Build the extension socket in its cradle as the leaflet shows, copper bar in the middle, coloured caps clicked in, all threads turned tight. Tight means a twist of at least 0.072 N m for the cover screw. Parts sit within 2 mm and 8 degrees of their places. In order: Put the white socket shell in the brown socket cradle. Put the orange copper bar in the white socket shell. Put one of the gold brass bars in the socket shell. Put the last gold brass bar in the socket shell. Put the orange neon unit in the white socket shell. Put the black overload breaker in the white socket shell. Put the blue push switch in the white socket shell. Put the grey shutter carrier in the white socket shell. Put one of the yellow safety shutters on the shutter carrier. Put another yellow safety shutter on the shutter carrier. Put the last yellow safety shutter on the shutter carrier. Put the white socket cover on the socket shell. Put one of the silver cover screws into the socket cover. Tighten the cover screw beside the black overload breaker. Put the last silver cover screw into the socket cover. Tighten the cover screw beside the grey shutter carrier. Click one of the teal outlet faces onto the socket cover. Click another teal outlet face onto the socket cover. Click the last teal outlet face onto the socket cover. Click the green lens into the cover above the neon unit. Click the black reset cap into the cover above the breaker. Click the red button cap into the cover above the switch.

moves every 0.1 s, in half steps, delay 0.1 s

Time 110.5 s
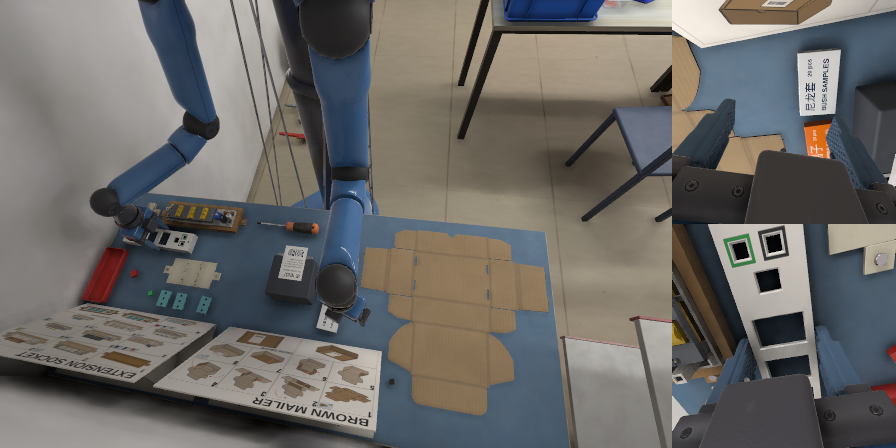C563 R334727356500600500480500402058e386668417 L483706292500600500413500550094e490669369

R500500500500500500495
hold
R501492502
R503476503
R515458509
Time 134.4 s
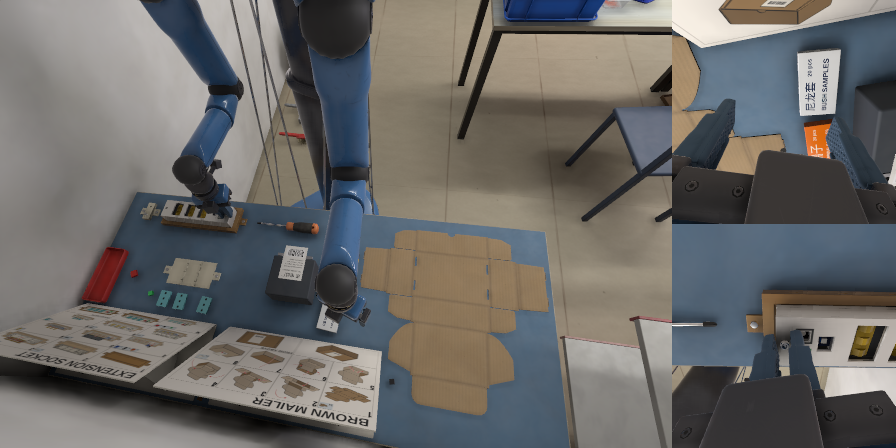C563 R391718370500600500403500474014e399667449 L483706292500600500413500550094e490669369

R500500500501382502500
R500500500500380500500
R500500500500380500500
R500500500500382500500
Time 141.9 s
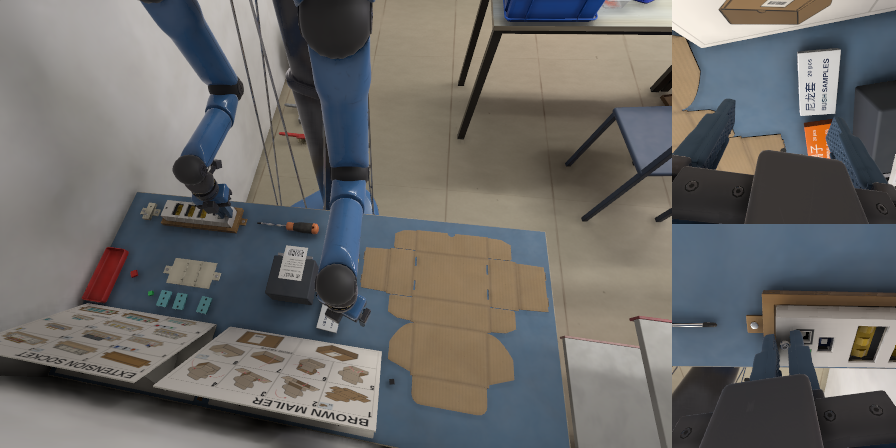C563 R391718370500600500403500474014e399667450 L483706292500600500413500550094e490669369

R500500500501380502500
R500500500500380500500
R500500500500382500500
R500500500500382500500
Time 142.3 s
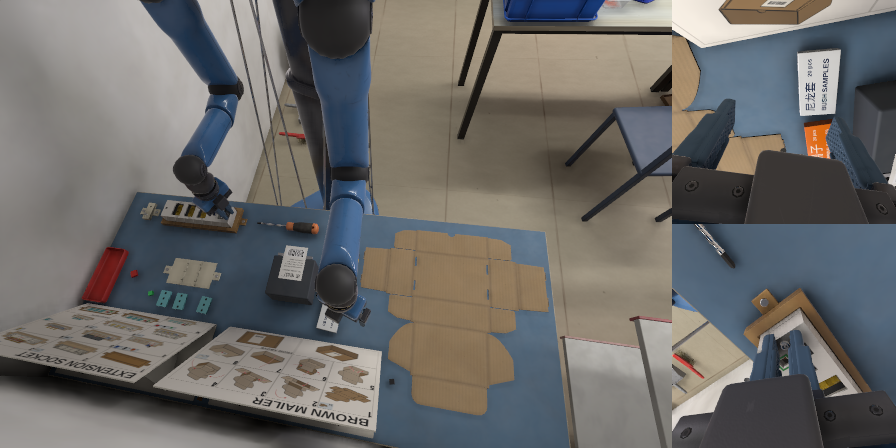C563 R391718370500600500460500408014e399667450 L483706292500600500413500550094e490669369

R500500500500382500500
R500498500500382500500
R500498500501382502500
R500500500501380502500
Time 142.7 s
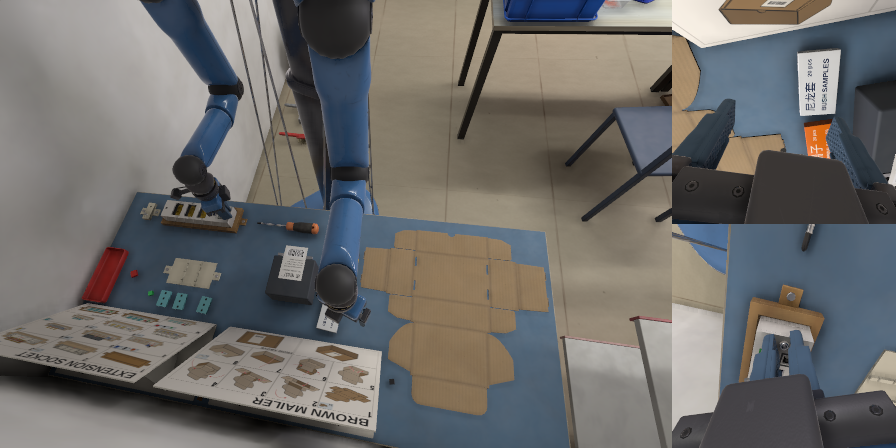C563 R391718370500600500547500411014e399667449 L483706292500600500413500550094e490669369

R500500500500380500500
R500500500500408500500
R500500500500456500500
hold
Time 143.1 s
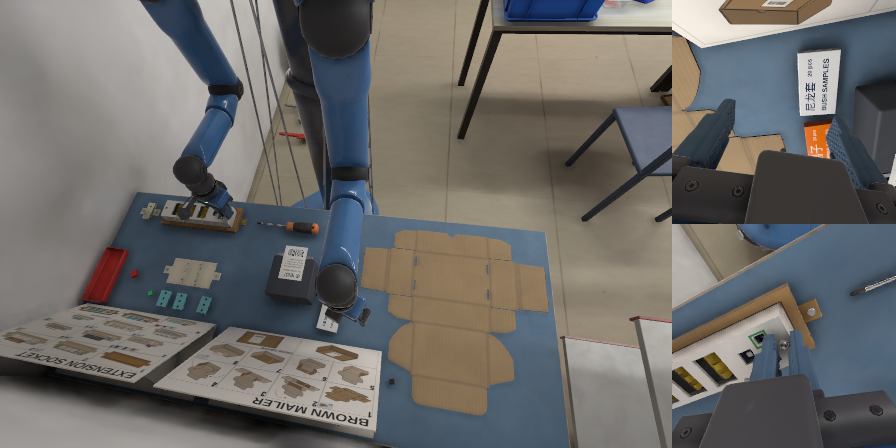C563 R391718370500600500594500467014e399667449 L483706292500600500413500550094e490669369

hold
R500498500500500500495
hold
R500500500
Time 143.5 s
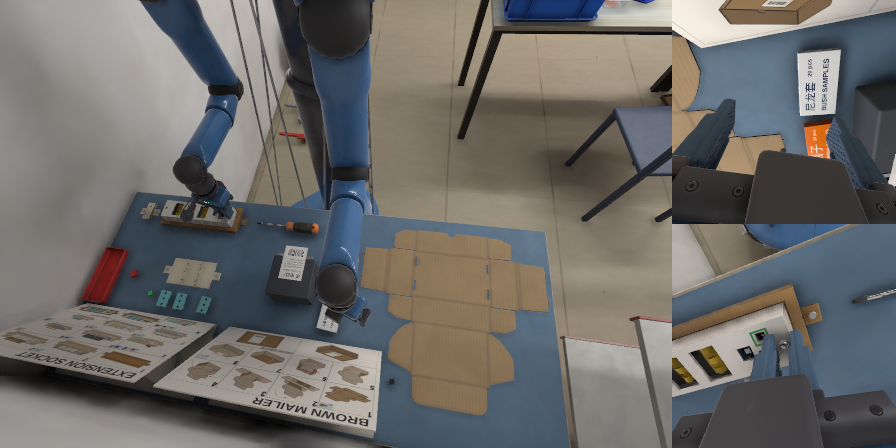C563 R391718370500600500595500468008e399667449 L483706292500600500413500550094e490669369

R500500500500502500497
hold
hold
R500500500500508500500
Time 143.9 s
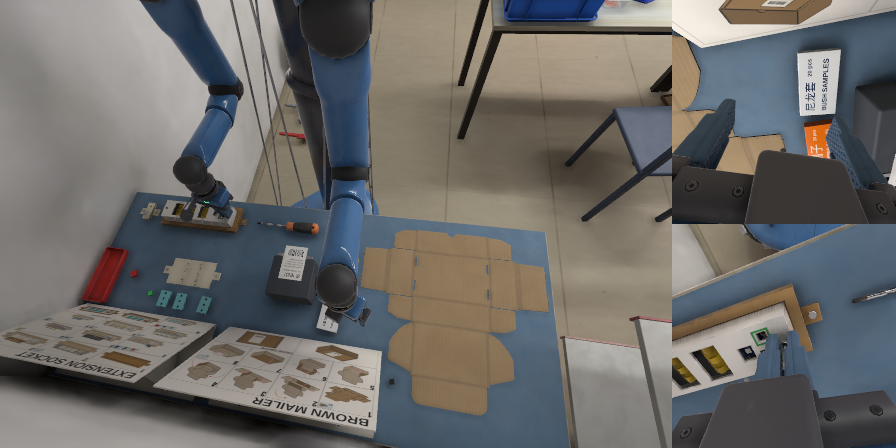C563 R391718370500600500595500468008e399667449 L483706292500600500413500550094e490669369

R500500500500548500500
R500500500500594500500
R500500500498614501500
R500500500498618501500
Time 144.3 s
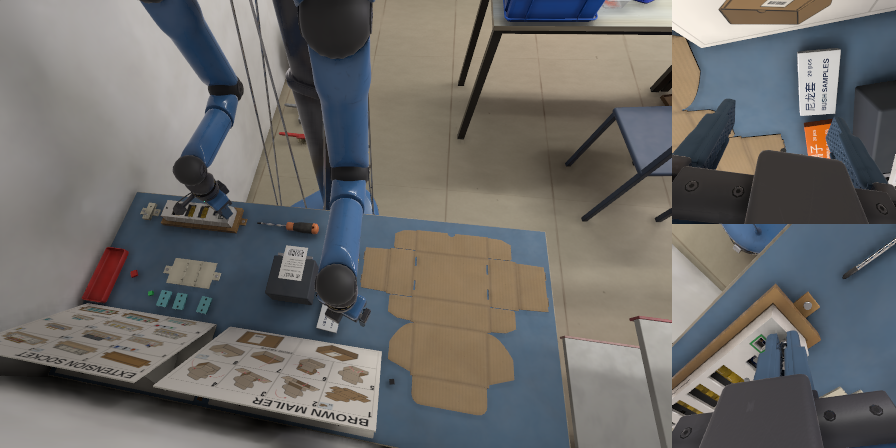C563 R391718370500600500561500421008e399667449 L483706292500600500413500550094e490669369

R500500500499620498500
R500500500499620498500
R500500500500618500500
R500500500500618500500
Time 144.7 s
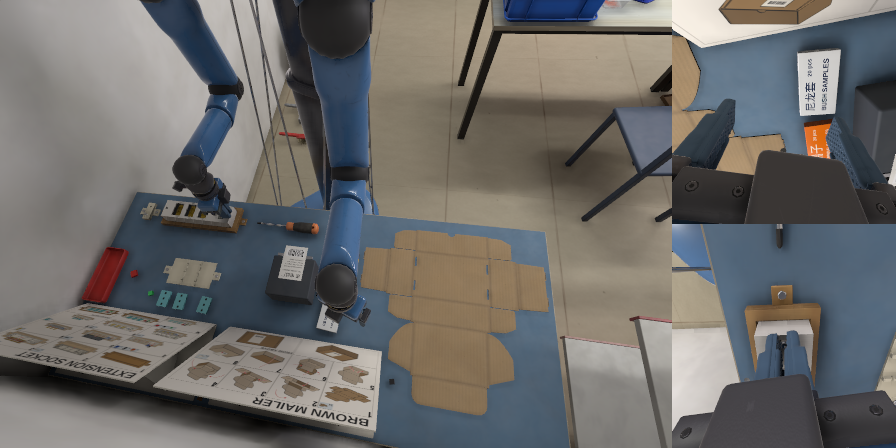C563 R391718370500600500476500403008e399667450 L483706292500600500413500550094e490669369

R500500500500618500500
R500500500500620500500
R500500500500620500500
R500500500500618500500
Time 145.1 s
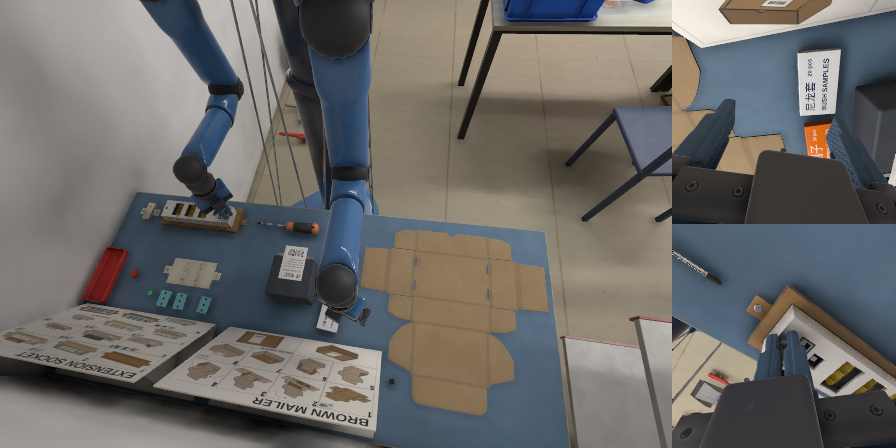C563 R391718370500600500409500458008e399667450 L483706292500600500413500550094e490669369

R500500500500618500500
R500500500500618500500
R499502498500618500500
R499502498500620500500
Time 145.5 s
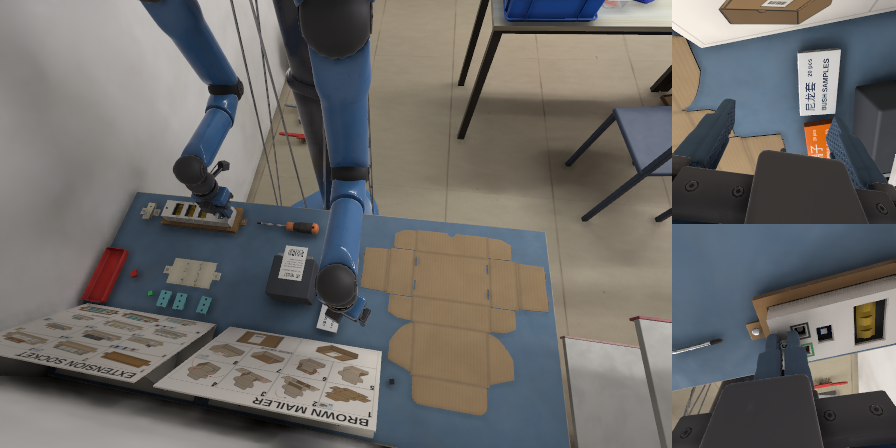C563 R391718370500600500410500544008e399667449 L483706292500600500413500550094e490669369

R499502498498620501500
R500502500498618501500
R500502500500618500500
R500502500499618498500
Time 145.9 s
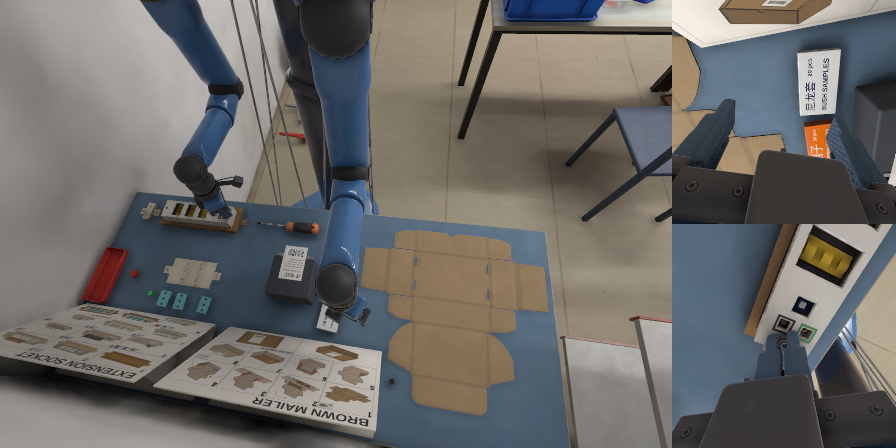C563 R391718370500600500479500598008e399667449 L483706292500600500413500550094e490669369

R500502500500618500500
R500502500500620500500
R500502500498620501500
R500502500498618501500
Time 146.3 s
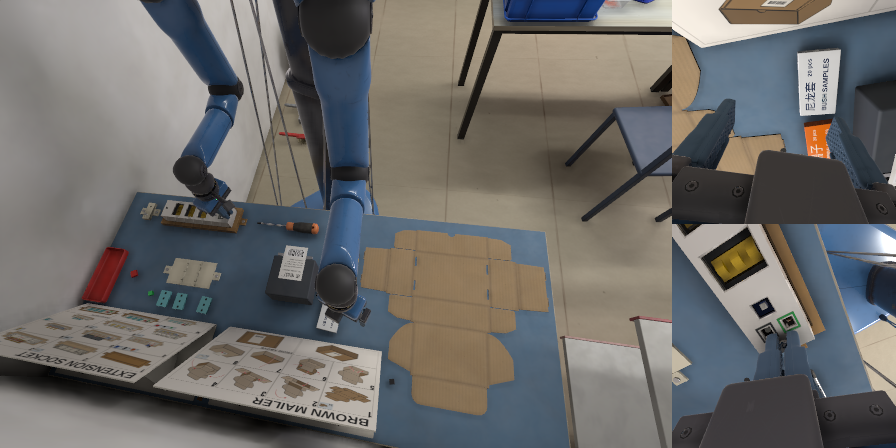C563 R391718370500600500564500577008e399667449 L483706292500600500413500550094e490669369

R500502500500618500500
R500502500500610500500
R500502500500568500500
R500502500500524500500
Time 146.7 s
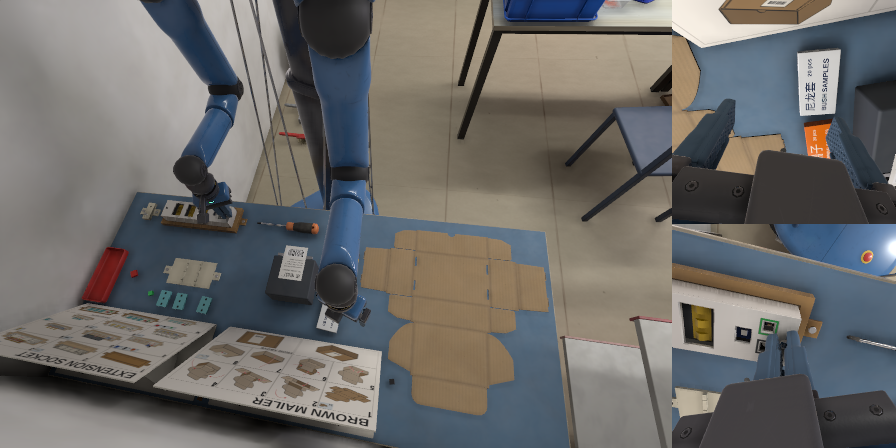C563 R391718370500600500599500514008e399667449 L483706292500600500413500550094e490669369

hold
R500502500500500500500
hold
R500502500500498500506
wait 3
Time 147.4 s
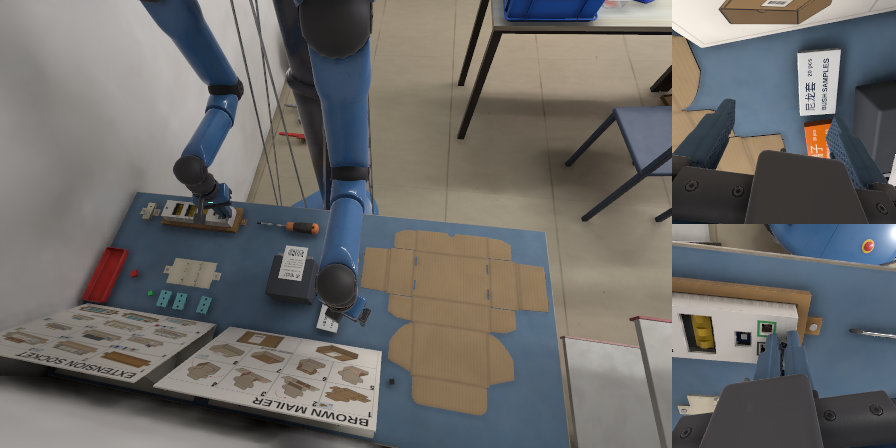C563 R391718370500600500599500512008e399667449 L483706292500600500413500550094e490669369

hold
hold
R500500500500492500500
R500500500500452500500
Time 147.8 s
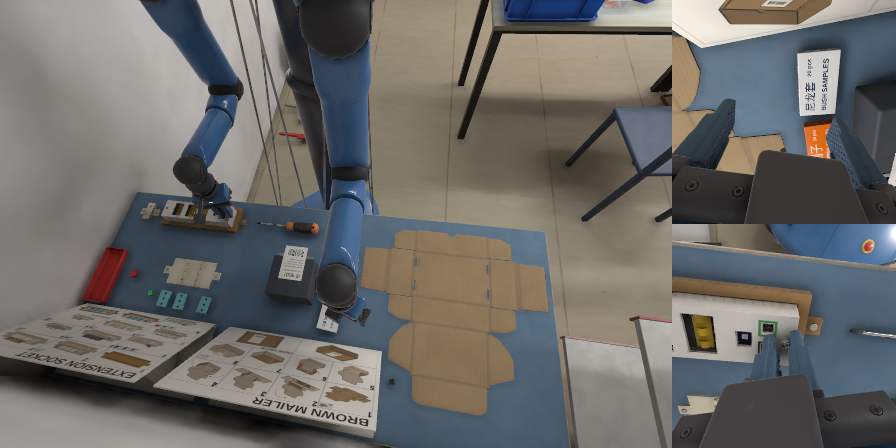C563 R391718370500600500599500513014e399667449 L483706292500600500413500550094e490669369

R501502502500410500500
R501502502500392500500
R501502502500388500500
R498502501500386500500
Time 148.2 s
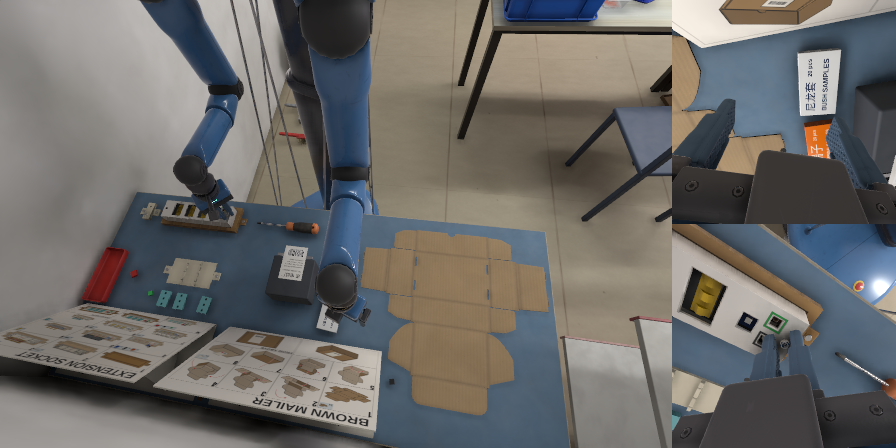C563 R391718370500600500571500571014e399667450 L483706292500600500413500550094e490669369

R498502501500386500500
R498502501500388500500
R498502501500388500500
R498502501500388500500
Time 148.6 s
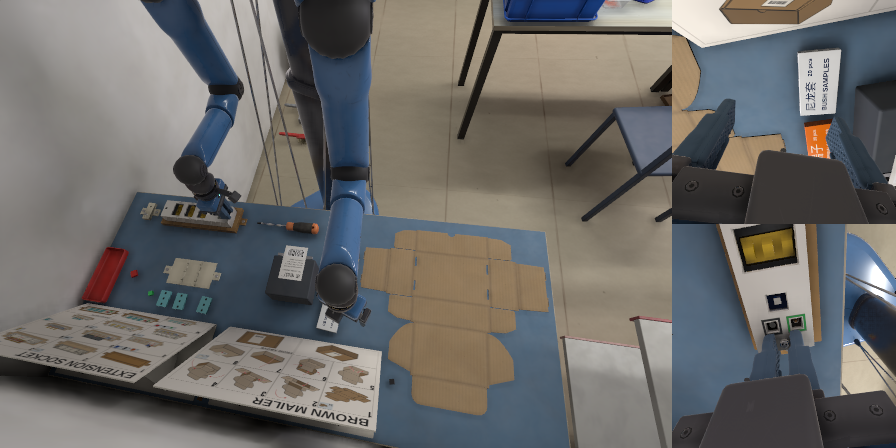C563 R391718370500600500493500600014e399667450 L483706292500600500413500550094e490669369

R498502499500388500500
R499502498500388500500
R499502498498386501500
R500502500498386501500
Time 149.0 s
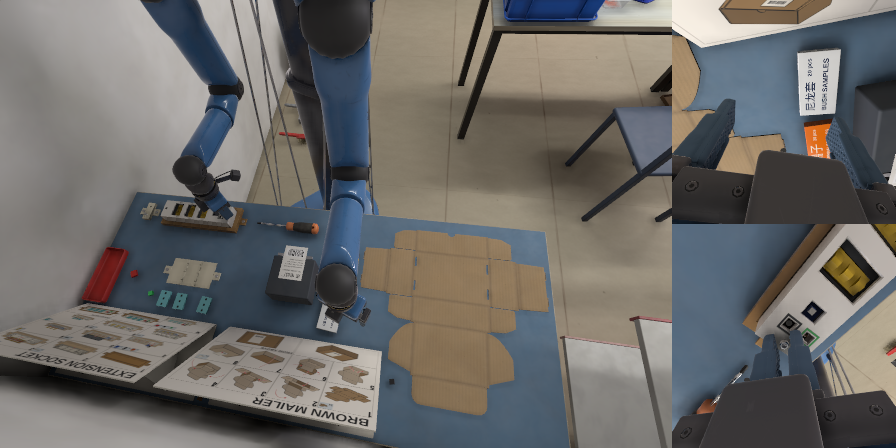C563 R391718370500600500421500561014e399667449 L483706292500600500413500550094e490669369

R499502498500388500500
R499502498500388500500
R499500498500388500500
R499500498500388500500
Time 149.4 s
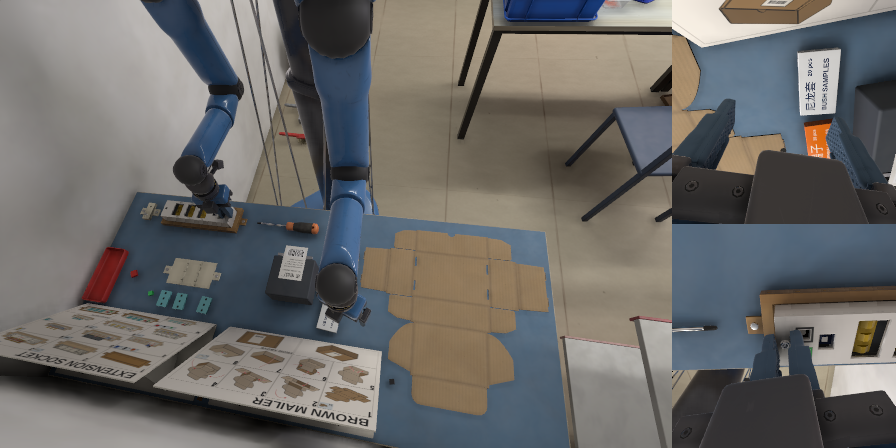C563 R391718370500600500402500481014e399667449 L483706292500600500413500550094e490669369

R500502500500386500500
R500502500500386500500
R502500501500396500500
R501500502500434500500
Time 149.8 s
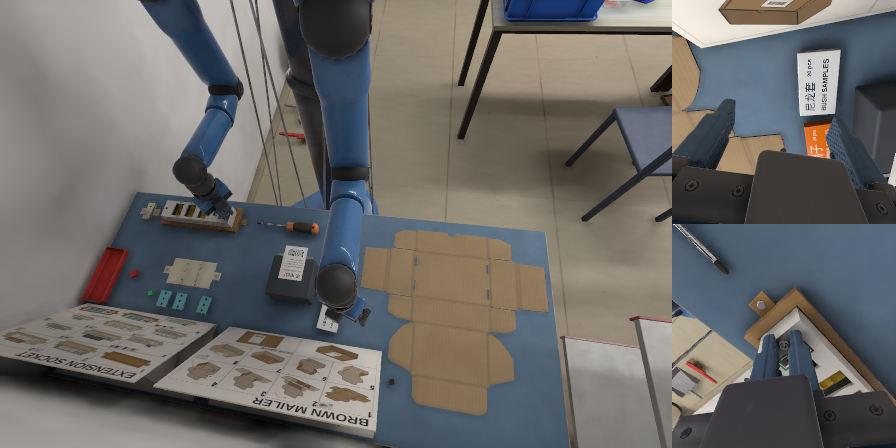C563 R391718370500600500450500414014e399667449 L483706292500600500413500550094e490669368

hold
hold
hold
R500500500500500500495
hold
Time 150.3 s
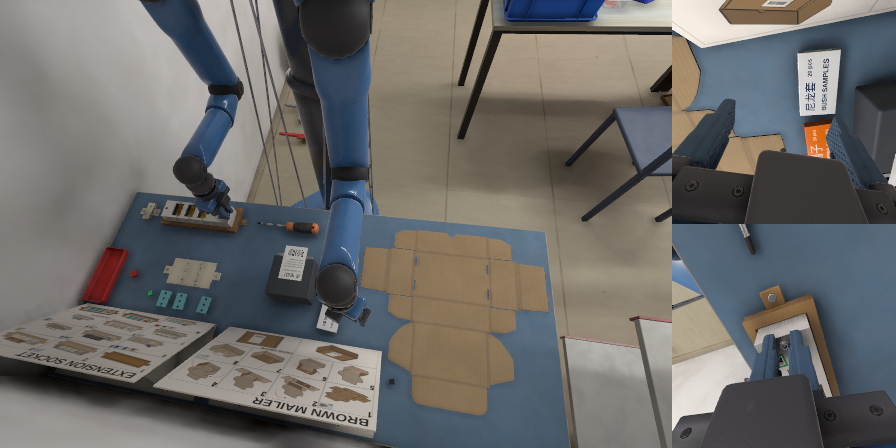C563 R391718370500600500467500406014e399667449 L483706292500600500413500550094e490669369

hold
R500500500500500500497
R500500500500500500497
hold
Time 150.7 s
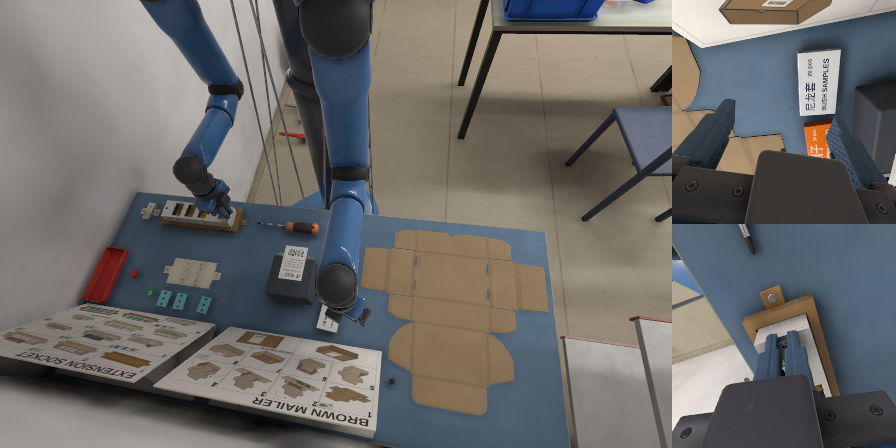C563 R391718370500600500467500406008e399667449 L483706292500600500413500550094e490669369

R500500500500526500500
R500500500500570500500
R500500500500602500500
R500500500500612500500
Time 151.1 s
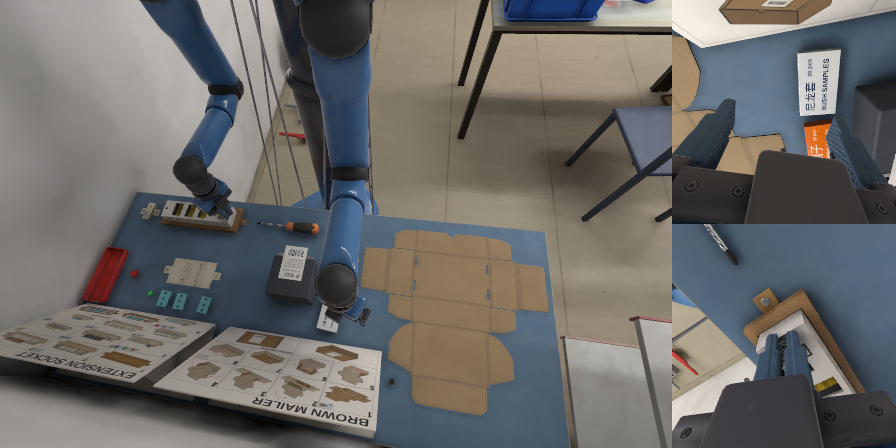C563 R391718370500600500429500430008e399667449 L483706292500600500413500550094e490669369

R500500500500612500500
R500500500500612500500
R500500500500612500500
R500500500500612500500
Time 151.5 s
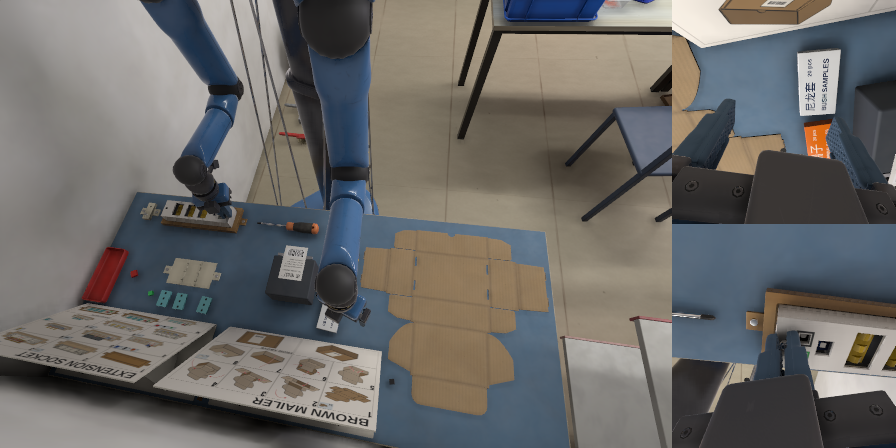C563 R391718370500600500400500506008e399667449 L483706292500600500413500550094e490669369

R500500500500612500500
R500500500500614500500
R500500500500614500500
R500500500500614500500
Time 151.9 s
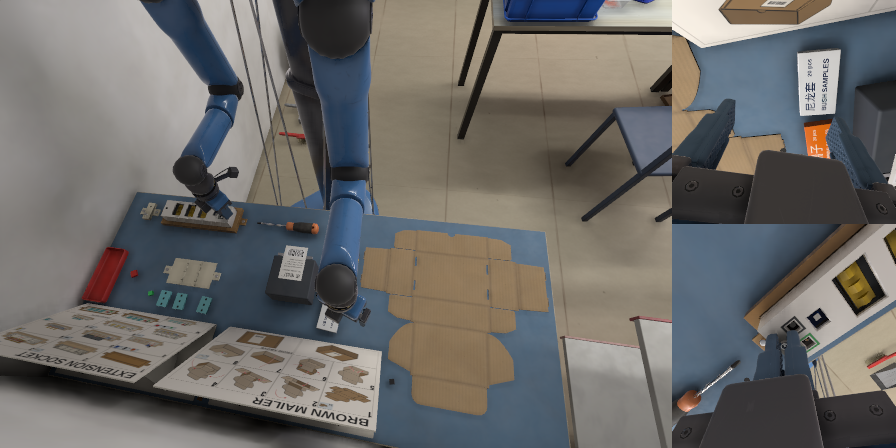C563 R391718370500600500439500579008e399667449 L483706292500600500413500550094e490669369

R500500500500612500500
R500500500500612500500
R500500500498614501500
R500500500498614501500
